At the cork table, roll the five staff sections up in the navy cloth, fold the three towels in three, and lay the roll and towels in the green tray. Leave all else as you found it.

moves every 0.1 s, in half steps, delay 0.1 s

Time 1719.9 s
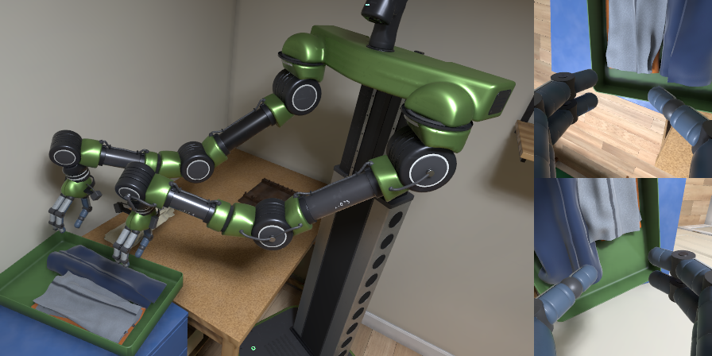C531 R376677452481589459464455418045t500468645i512530647m488531647e460636489 L428677426477592469537538585045t500531645i512470647m488470647e518638425

R504454501e497446500 L503454500e497446497
R504464501e499452501 L503466500e500452497
hold
hold
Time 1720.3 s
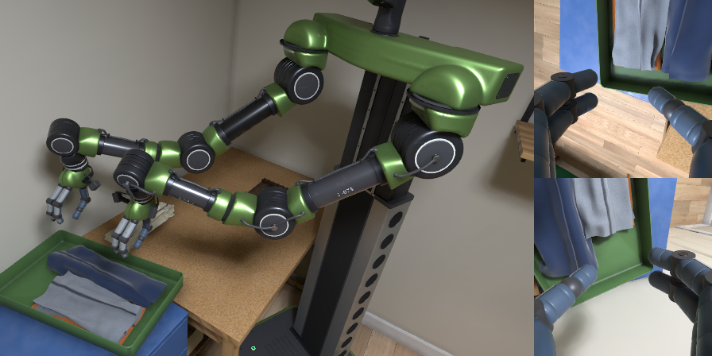C531 R376670452481589459464455418045t500468645i512530647m488531647e461628489 L427669426477592469537538585045t500531645i512470647m488470647e518630425

L504498499
hold
hold
hold
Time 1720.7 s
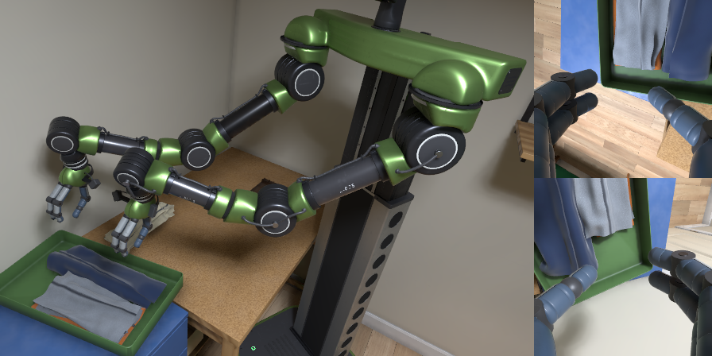C531 R376669452481589459464455418045t500468645i512530647m488531647e461627489 L427669426477592469537538585045t500531645i512470647m488470647e519629425

R506496497497498503500t500499500i500501500m500501500 Lm500499500
R513500496494498514500t500495500i500506500m500505500 L510498493500502500500t500506500i500494500m500494500
R524504493490498527500 L517502486500504503500
R545510483489502531500m500504500 L531508472499506507500
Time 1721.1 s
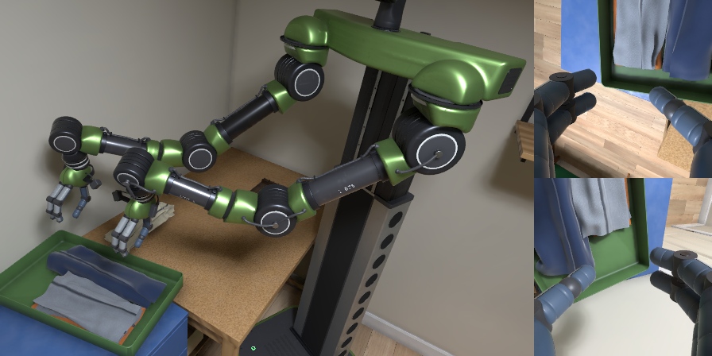C531 R377669452478588457466452419050t500465645i512533647m488533647e462628489 L428669425477592469538538585050t500534646i512467647m488467647e519629425

R565512474487508527500 L546514459497506514500
R583516464486512520500 L561520445496508521500
R593520460486516514500 L570522435494510525500
R599524457484518510500 L573524432492512523500
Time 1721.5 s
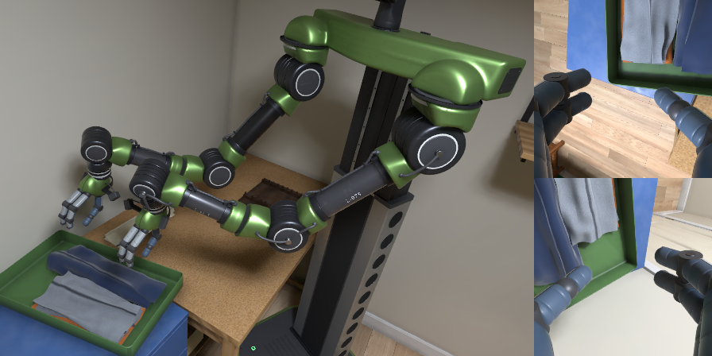C531 R389672446461579452470441425055t500463645i512536647m488535647e480646492 L437672417465589469538543582056t500537645i512464647m488464647e532642421

R599524457486518506500 L575524430489512520500
R599526457486518503500 L572526430487514516500
R599524457486518500500 L572526430486516514500
R600524456486518500500 L572526430486516511500
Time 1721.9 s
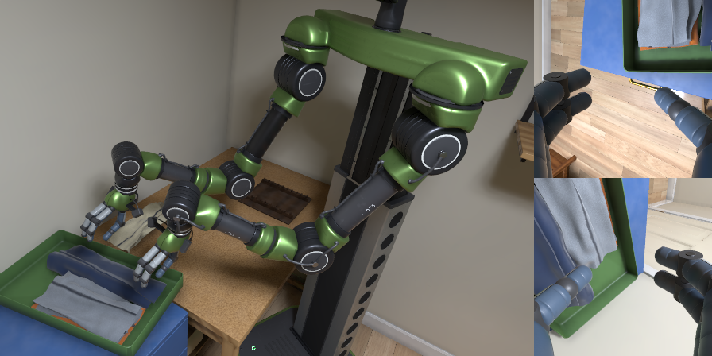C531 R403676440454574451465434433055t500463645i512536647m488536647e492653493 L447676406455583467539551576056t500537645i512464647m488464647e544651419

R599524457487518499500 L572526430486516509500
R597524456489518494500 L572526430484516504500
R597524456490520493500 L572526430483516503500
R597524456490520493500 L570526432484518501500
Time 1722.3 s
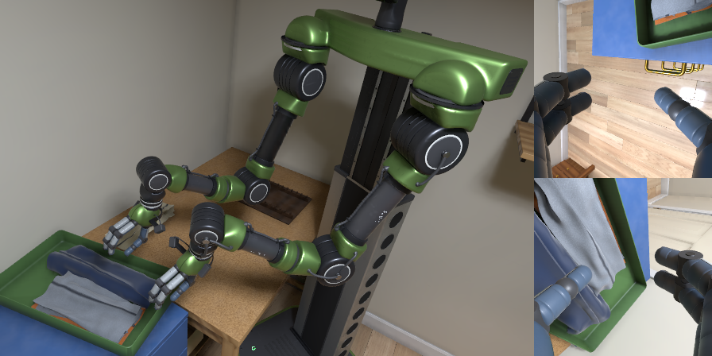C531 R420680432450571451457430442055t500463645i512536647m488536647e505659496 L459680394447578466543560568056t500537645i512464647m488464647e558658416

R599524457491518492500 L570526432484518501500
R599524457491518492500 L570524432484518499500
R597524456494518492500 L570524432484518499500
R597524456496518490500 L570524432486518497500
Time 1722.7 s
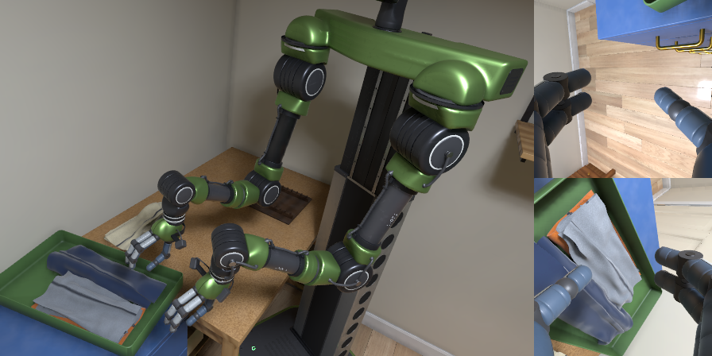C531 R438685423447571454447430452055t500463645i512536647m488536647e516662498 L472686380443574465551566555056t500537645i512464647m488464647e572662416

R597524456497518492500 L570524432487518496500
R597522456499518490500 L570524432487516493500
R597524456501518490500 L570526432489516492500
R596522457503518492500 L570526432490518490500
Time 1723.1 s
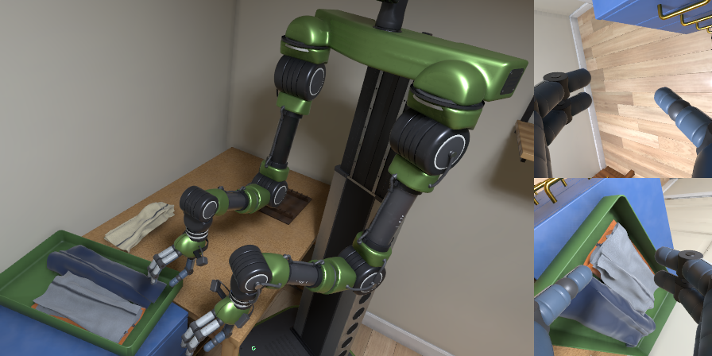C531 R455689415446574460438433460055t500463645i512536647m488536647e521663498 L484690368441573466558568545056t500537645i512464647m488464647e580664416

R596522457506518491500 L568524432493518490500
R589520459506516494500 L563522436496516490500
R579518463507514496500 L556520446497514492500
R559514474506510497500 L544514459499510493500
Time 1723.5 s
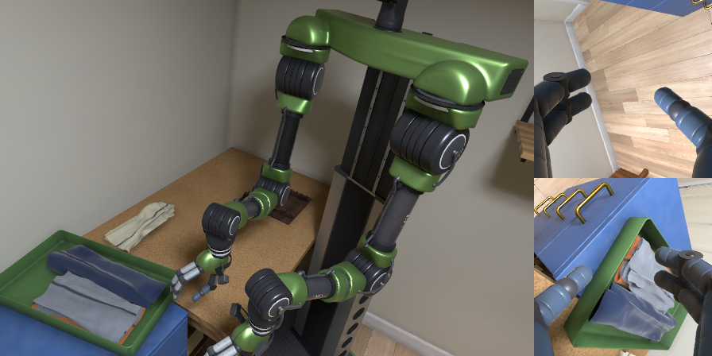C531 R469693409445577467432436464055t500463645i512536647m488536647e523663496 L494694358441575469565566537056t500537645i512464647m488464647e583664416

R541510484503508497500 L530508473
R521504493 L515502487500502497500
L506500497
hold
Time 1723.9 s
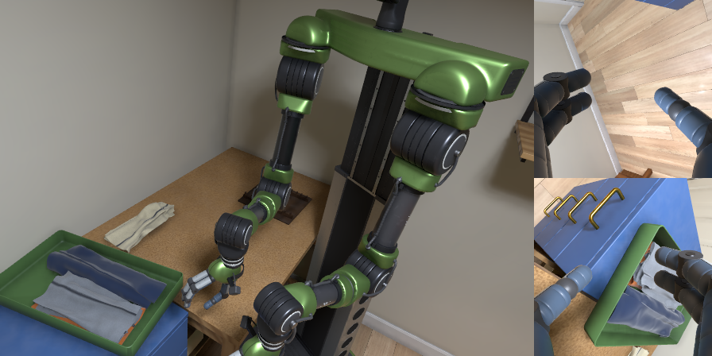C531 R475695406445578472430438466055t500463645i512536647m488536647e524662494 L498696353442577472568564534056t500537645i512464647m488464647e584664415

hold
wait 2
R499498504 L499498504
hold
hold
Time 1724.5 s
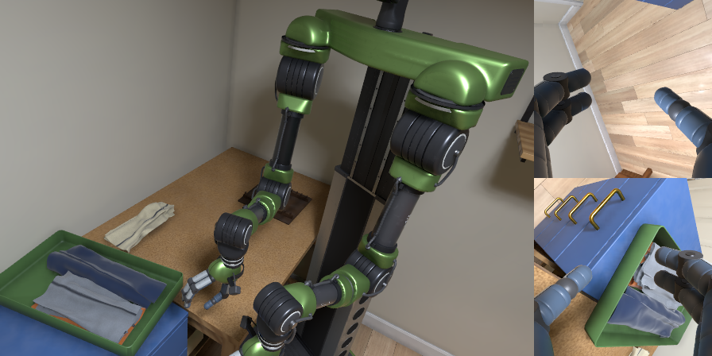C531 R475695406445578471430438466055t500463645i512536647m488536647e524662494 L498696354442577472569564534056t500537645i512464647m488464647e584664415

hold
hold
B500500498
B500500492
B500500482
